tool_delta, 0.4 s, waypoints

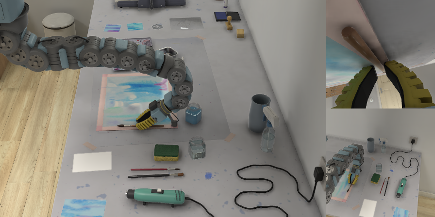R -122 1256 1596, -79 62 1, 0 0 -100, 17. Base. Camera 1273, -1 59 81, 100 1 0

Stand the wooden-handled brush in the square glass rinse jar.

R507500505500501501491 B500500500
